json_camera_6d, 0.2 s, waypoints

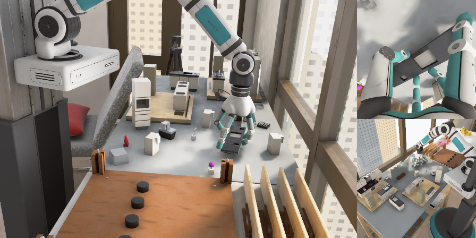R 189 59 1191, -4 93 37, 96 14 -25, 59, tips 0 -37 146, 106 -34 136, 22 31 146, -22 31 146, -106 -35 135. Base. Camera 518, 4 -93 -37
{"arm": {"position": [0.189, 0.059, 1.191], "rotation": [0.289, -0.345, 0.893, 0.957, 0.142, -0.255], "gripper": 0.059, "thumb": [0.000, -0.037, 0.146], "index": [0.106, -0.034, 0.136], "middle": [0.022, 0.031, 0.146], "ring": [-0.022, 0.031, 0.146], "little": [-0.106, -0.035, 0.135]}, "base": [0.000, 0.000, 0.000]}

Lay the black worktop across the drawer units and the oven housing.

{"arm": {"position": [0.189, 0.059, 1.190], "rotation": [0.289, -0.345, 0.893, 0.957, 0.142, -0.255], "gripper": 0.044, "thumb": [0.000, -0.034, 0.146], "index": [0.107, -0.034, 0.135], "middle": [0.021, 0.028, 0.145], "ring": [-0.021, 0.028, 0.146], "little": [-0.104, -0.034, 0.136]}, "base": [0.000, 0.000, 0.000]}
